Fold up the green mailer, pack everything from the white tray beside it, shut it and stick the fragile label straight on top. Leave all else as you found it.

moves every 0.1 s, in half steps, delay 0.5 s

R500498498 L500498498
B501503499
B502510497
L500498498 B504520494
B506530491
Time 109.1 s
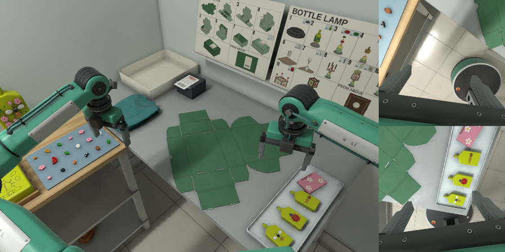C543 R560656377499600500592501461110e624612309 L430651403500600500592500461110e368622339

B509539488
B511547486
B512554484
B513560482
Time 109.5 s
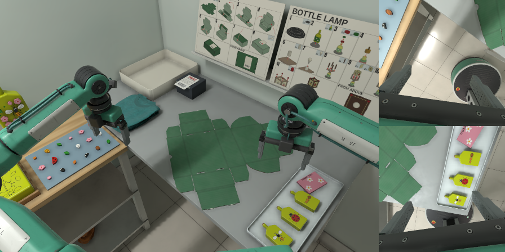C543 R559656378499600500592501460110e622612310 L429651405500600500592500461110e367622341

B515564480
B516567479
B516569479
B516569479
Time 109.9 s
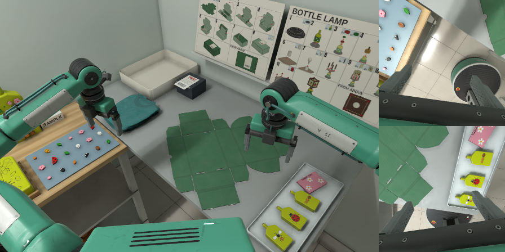C543 R549656386499600500590501457110e612612316 L420651418500600499590500457110e357622354

B515567480
B514564481
B513559482
B512553484
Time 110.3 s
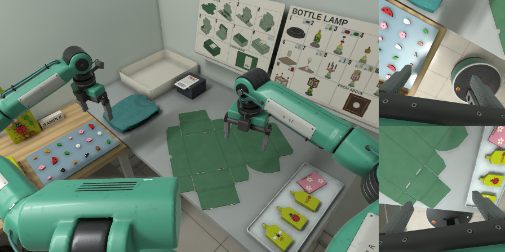C543 R535656400499600500588501452110e594612325 L408651440500600499588500452110e342622378

B510545487
B508536489
B506527491
R503498495 B504517495
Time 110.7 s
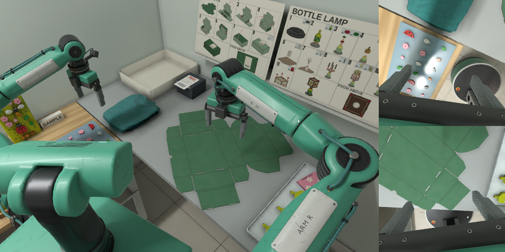C543 R521656415499600500585500447110e575612337 L397652461500600499585500447110e327622405

B502508498
hold
hold
hold
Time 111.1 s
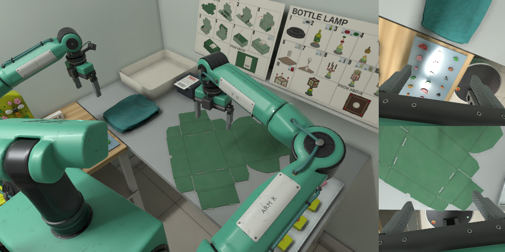C543 R512656424499600500583500444110e563612345 L390652476500600499583500444110e317622423

hold
hold
R498498498500500502500
R491500496501504506500
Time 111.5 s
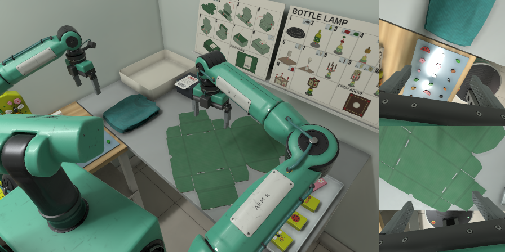C543 R511656426499600500582501443110e560612347 L389651478500600500582500443110e315622428

R478504497501506513500e499504504
R464506497502510519500e502504500
R451506498501514525500e502506500
R439506498499518533500e501510504
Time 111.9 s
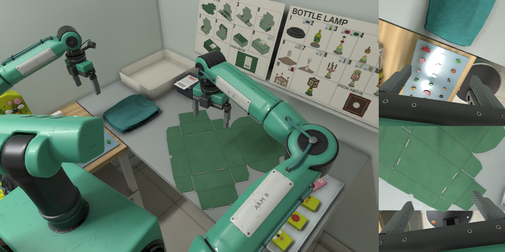C543 R511656426499600500582501443110e560612347 L389652479500600499583500444110e315622428

R427502497496524540500e504512501
R419496496492530547500e506514499
R411486496489534553500e509516498 L501496496
R406476499484540558500e508518500
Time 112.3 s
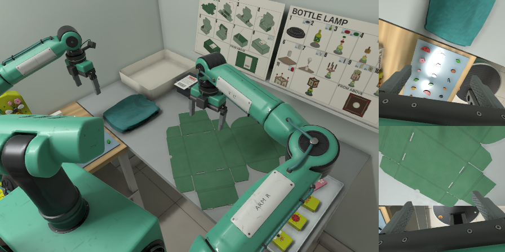C543 R506657426489599501578509438110e561612347 L389651478500600499583500444110e315622428

R404464501479546563500e509516498
R407452505470552567500e509518498
R416440513461556572500e511524498
R428432522452560576500e511526498
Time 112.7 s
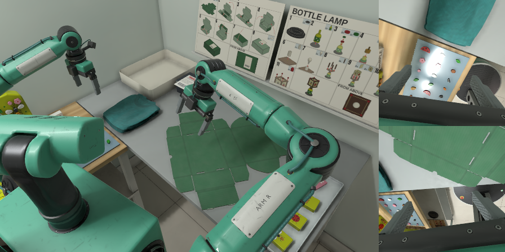C543 R490657426460592501560527425110e561614347 L389651478500600499583500444110e315622428

R444428531443562578500e511526498
R464426544434564580500e511528498
R487434554424564580500e511528498
R511448566415566583500e511528496
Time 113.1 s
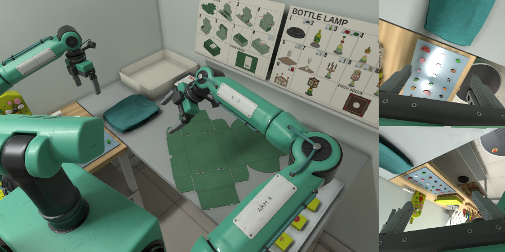C543 R470649428425566507516529406110e563616346 L389651478500600499583500444110e315622428

R532468572410566581500e511526494
R550496574405566583500e511528494
R565524571401566582500
R575554562400566579500
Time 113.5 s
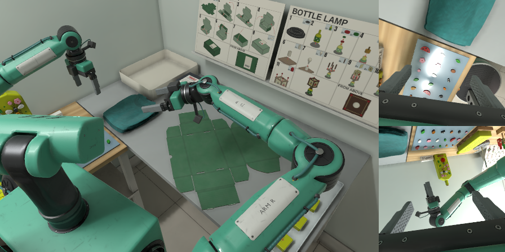C543 R460635436407525527468480407110e565621345 L389651478500600499583500444110e315622428

R581580552401566575500
R583598534402566570500
R583608513405566562500e505514497
R579608492411566553500e505508495
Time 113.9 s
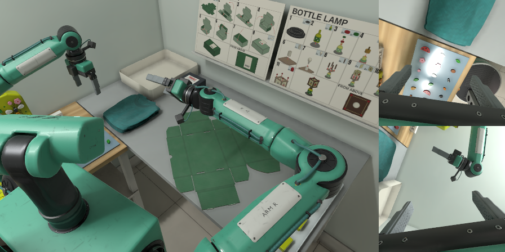C543 R467631451421502561468413463110e567625344 L389651478500600499583500444110e315622428

R573604472417564544500
R568590459423562535500
R560578447429558528500
R552564437434554523500
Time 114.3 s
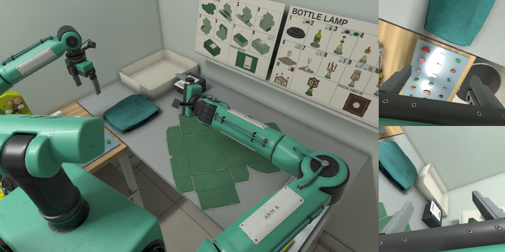C543 R484649461452522585520409536110e569629343 L389651478500600499583500444110e315622428

R545550432439550518500
R537538428444546513500e498492502
R531528429449540508500
R525520430454534507500
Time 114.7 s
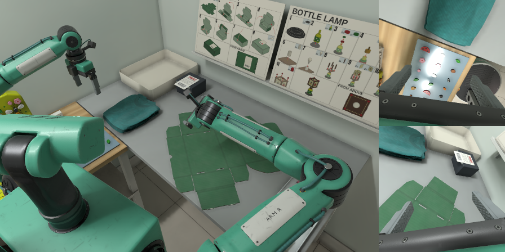C543 R499670454477560577566452557110e571630341 L389651478500600499583500444110e315622428

R520510435460530504500
R515504440465526503500
R511502449471520502500
R509498459475516501500
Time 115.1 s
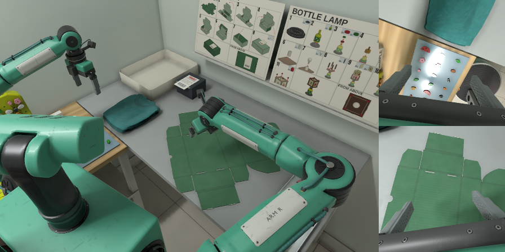C543 R507681440491586550589484543110e571627340 L389651478500600499583500444110e315622428

R507496467482512500500e497502504
R505496476488508500500
hold
R501498496
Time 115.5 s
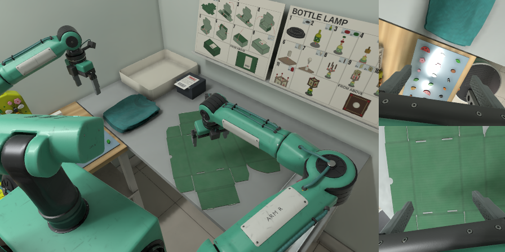C543 R511683427496597525597497526110e570624339 L389651478500600499583500444110e315622428

hold
hold
hold
hold
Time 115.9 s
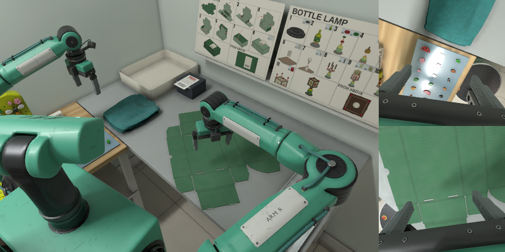C543 R512683421497599514598500518110e570624339 L389651478500600499583500444110e315622428

R501498496
R501496496
R501496496
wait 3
L504496501502504500500
L513492505502512502500
L524488511503522505500
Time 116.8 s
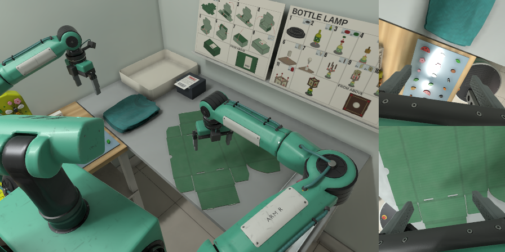C543 R512683421497599514598500518110e570624339 L389651478500600499583500444110e315622428

L538484516503530505500
L553482521503540505500
L570484525505550507500e564460538
L589486525505560507500e579462545
L605494524503570507500e592464548
L625502520500576508500e606468549
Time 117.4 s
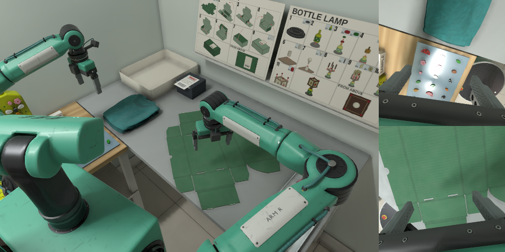C543 R512683421497599514598500518110e570624339 L392650480498600501577502437110e318619429

L641514511498582508500e620480551
L657526500495588505500
L664540487493590503500
L671550474490590498500
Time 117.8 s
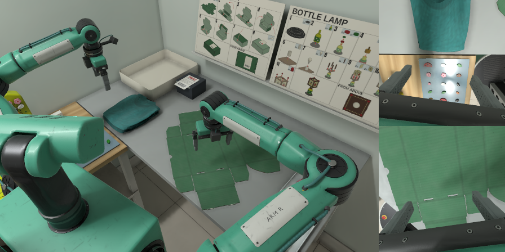C543 R512683421497599514598500518110e570623339 L406647485494600504551506414110e330611436

L669560462489590496500
L664568448487586495500
L654572438487582493500
L639570431486574491500
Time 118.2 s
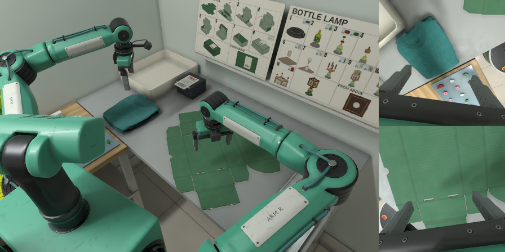C543 R512683421497599514598500518110e570624339 L434651488492599506494505400110e354606446

L621564429486566489500
L602556433488556489500
L580546441490544490500
L559534453492532490500
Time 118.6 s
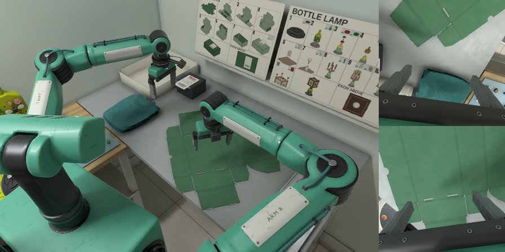C543 R512683421497599514598500518110e570623339 L470663481495600501435498424110e383611453

L537522467493522493500
L516510483496512497500
L504500493
L500498498
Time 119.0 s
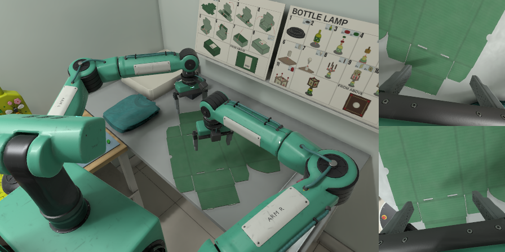C543 R512683420497599514598500518110e570623339 L496677467500600491407497465110e404622455

hold
hold
hold
L496498497
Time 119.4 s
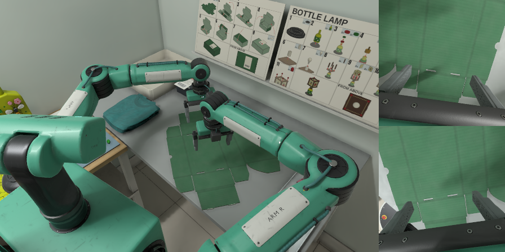C543 R512683420497599514598500518110e570623339 L505683460502599486402499482110e411627454

L496496497
L496496497
hold
hold
hold
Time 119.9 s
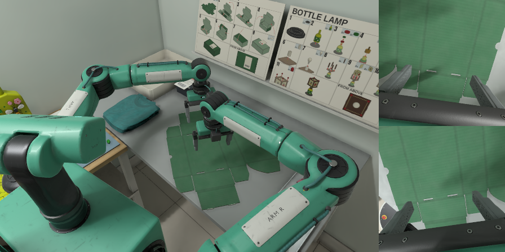C543 R512683420497599514598500518110e570623339 L505683460502599486402499482110e412628454

R496538499500500500480 L494538499500500498480
R492578500 L489578502500498498500
R491602502 L487600503
R494594501e496546518 L491592502e499544506
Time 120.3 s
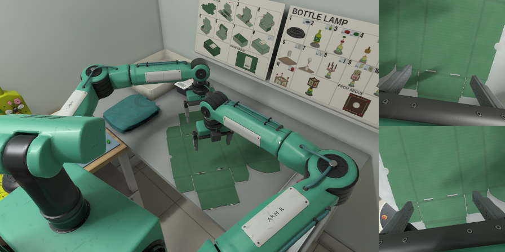C543 R512683420497599514598500518110e570623339 L505683460502599486402500482110e411627454

R496576497 L495576497e502536502
R498554498500498498500 L499554496e508528500
R498536498 L498536498
R500524500500500500500 L500522500
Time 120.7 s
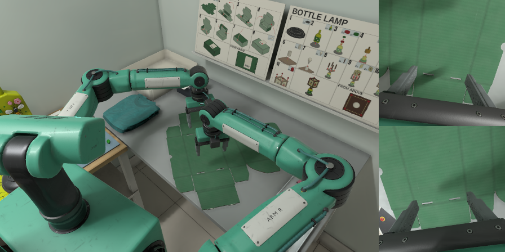C543 R511693421497599514598500518090e570628340 L504694460503599486402500481090e410632455

R500514498 L498514500
R500514498500500500500 L498514498500498500500
R506516501498492500500 L494516499500492500500
R512516502498484500500 L488516498498482498500
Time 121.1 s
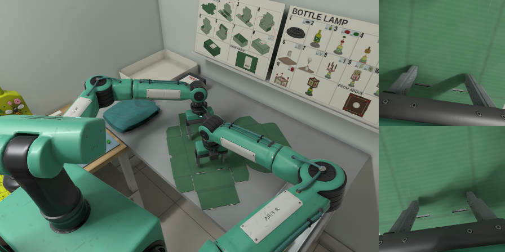C543 R511709421498599513598500519090e570636343 L503708460503599486402500481090e409640456

R521516506500472498500 L479516494498472498500
R526516512500464498500e505512495 L471516490498464498500
R532516515500458498500e502512498 L468516485498458500500
R533514517500454498500e503508496 L467516483498454500500
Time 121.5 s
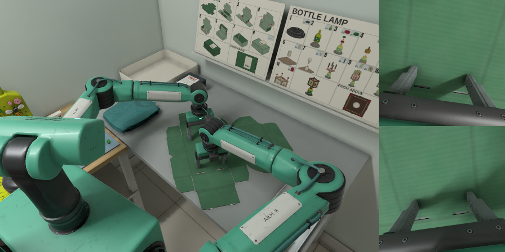C543 R511710421497599514598500519090e570638343 L503710460503599487402500480089e410641456

R531514519500454498500 L471516482498454498500
R524514521502456498500 L473516482498458498500
R516514520502464498500 L477516481496466497500e471500504
R516514513500476498500 L485516485498476498500
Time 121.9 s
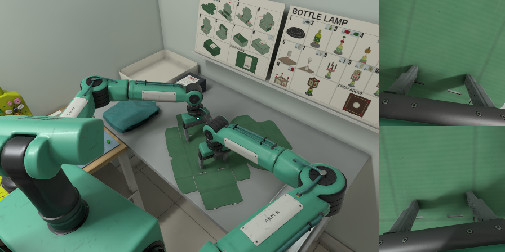C543 R514710422494599512592500538090e571639342 L499710460505599488408500461089e405640457

R511512508500486498500 L492518488498486500500
R505506503 L496520489
R504484501502496498500 L498524491
R504460503502502500500 L498528491
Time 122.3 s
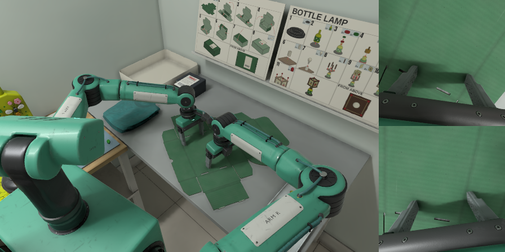C543 R519710426491599510577501564090e571640342 L493710457509599490423500436089e398639459

R512452511500526500500 L498530491
R520462521496550501510
R525472526493562503500e486478518
R529472528493566503500e487478516
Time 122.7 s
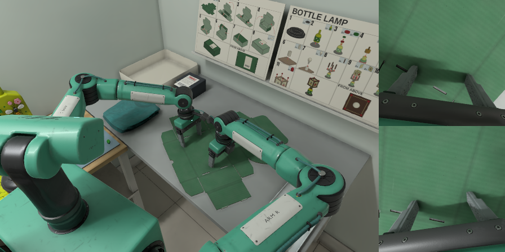C543 R520710427490599509572501570090e571640343 L492710457510599490429500430089e395638459

R534474525493566503500e490482510
R537480520493566503500e493488507
R542486515496566501500e495490505
R545492509496566501500e497494504
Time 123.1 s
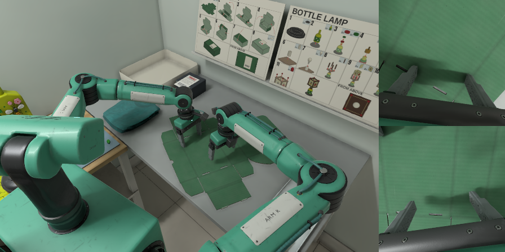C543 R523702430492599509586502551100e571637343 L492710457509599490429500430089e395638459

R547500501493566503500e500498500
R546506495493564503500e503500496
R546510493493564503500e506504491
R544510493495564503500e506502493
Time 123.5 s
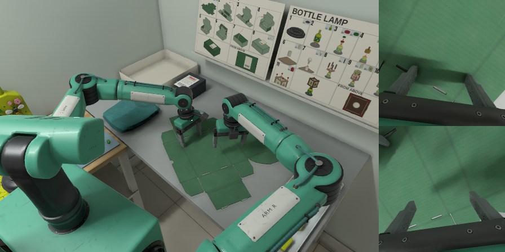C543 R531697435495600508600505505100e568632345 L492710457509599491429500430089e395638459

R536508493496552501500
R526506495496538501500
R515504497498520502500
hold
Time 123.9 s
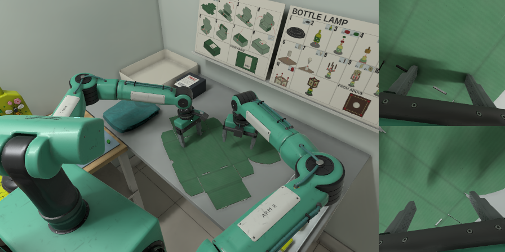C543 R540698435497600505591505458100e569631344 L492710457509599491429500430089e395638459

hold
hold
hold
hold
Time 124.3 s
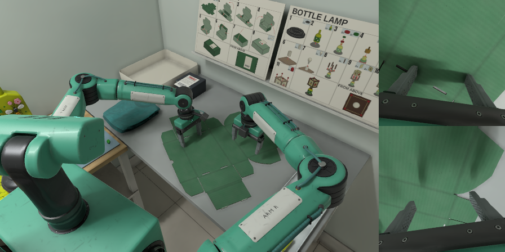C543 R547699434497600503571504430100e570631343 L492710457509599491429500430089e395638459

R498500502
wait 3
R489500463502520500500 L498506491
R479504426504540503500 L495486493498494498511
R474512411504550503500e537490430 L478476497498472502500
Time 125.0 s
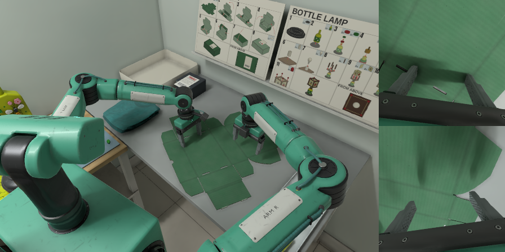C543 R547700434497600503571504429100e570632343 L492710457509599491429500430089e395638459

R474522419504548503500e528494444 L460472506499450506500e469478500
R482536449502534502500 L450478512496438507500e461480500
R492542478502520502500 L450482514496436507500e459484500
R499530496 L450486516496436509500e464484499
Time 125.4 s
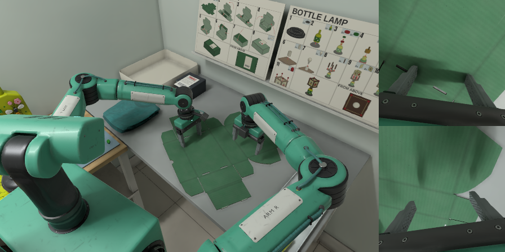C543 R546700432497600503567504426100e571631340 L492710457509599490429500430089e395638459

R498510498500502500500 L448484514496436509500e466482497
L449484512496436509500
L451490510496436509500
L459506510496438509500
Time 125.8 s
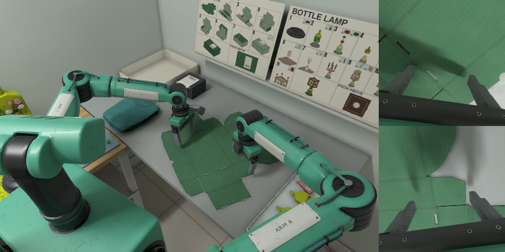C543 R542704416497600507540507409100e577630328 L485705457509599492453497412100e388634459

L468526508498444510500
L481532502499464506500e498510502
R500500498 L494528499e506506501
R500510500 L500526498
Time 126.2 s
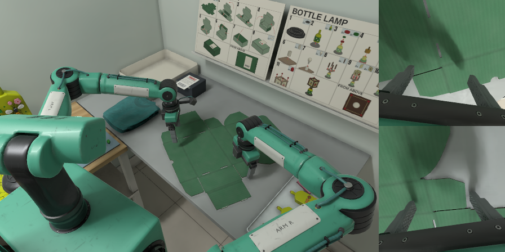C543 R542708416497600507537508407100e578632328 L475702461506600493498493400100e379630458

R500518500 L501524496
R497516504 L501514494
R496510507 L502510488
R501510516502494500500 L496508479498492500500
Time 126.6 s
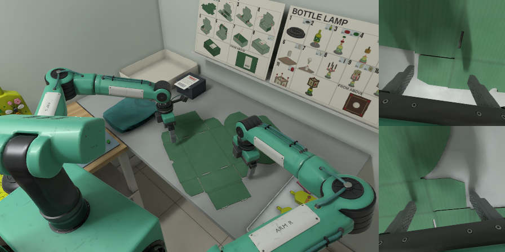C543 R542708416497600507537507407100e578632328 L468706463503600493536492407100e375631458

R505508526504484501500 L490508469496484499500
R513508533504476501500 L482508459494476499500
R516508540504472501500 L479508453494472499500
R516506542506468501500 L478508448494470499500
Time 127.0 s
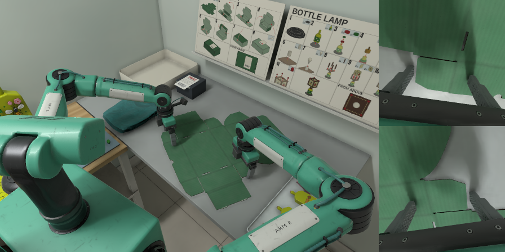C543 R542710416498600507537507407100e577633329 L468710462503600494537493407101e376632458

R514506542506466501500e488512526 L478508447494468501500e480500498
R510506541506468501500 L480508447494468501500e488494498
R506506538506470499500 L484508450494470499500
R504506529506476501500 L488508459494478499500
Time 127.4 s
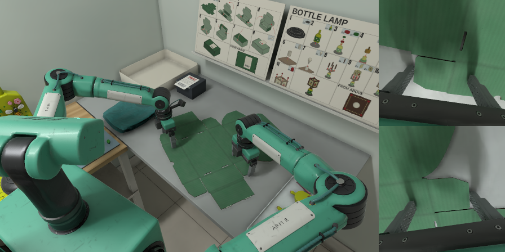C543 R542710420497600504545505411100e576634333 L467710458504600496545494411100e374631458

R503506523506482501500 L492508470492484500500
R504504509 L491506484
R507498497506498501500 L491500494494496499500
R505476495 L492480498
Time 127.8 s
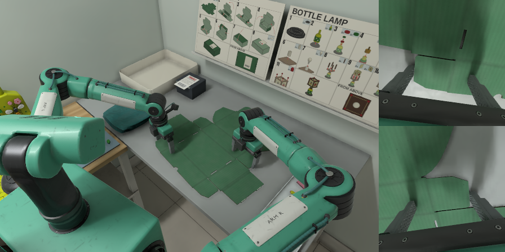C543 R545710428495600503562505422101e573636339 L463710449505600497563494422100e371630457

R503454496 L496456497496502499500
R496442497500498498500e496470501 L509446494501526496500
R494454499495498495500 L524454491503550495490
R496472501 L537472498503564495500
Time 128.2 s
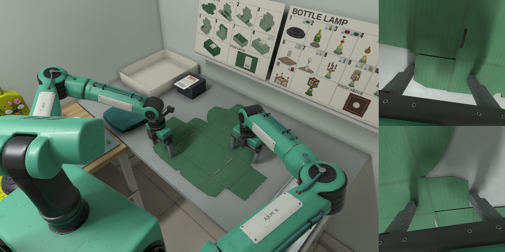C543 R545710432495600503570505429100e571637342 L462710445506600496570494429100e370629457

L543486507503566495500e540502506
L548496514504566493500e546504505
L548502516504566493500
L546506516506566493500
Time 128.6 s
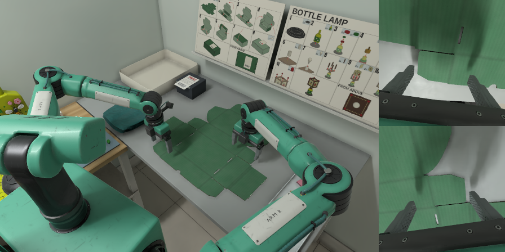C543 R546703431496600505570506429100e572633340 L462703444507600495565492425100e367627456

L543506517506566493500
L545506518506564493500e542516505
L545508518504564493500e544514503
L545506518506566493500
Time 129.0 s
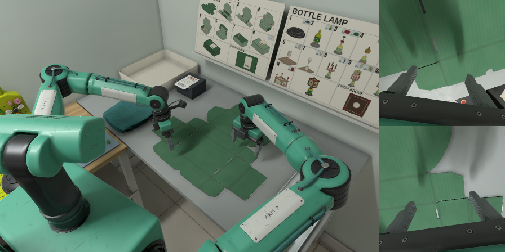C543 R546700432497600503571504429100e571631341 L470699446508599494523492403090e374627457

L543506517506564493500
L536504514505552495500
L525502509503538495500
L511500504503520496500
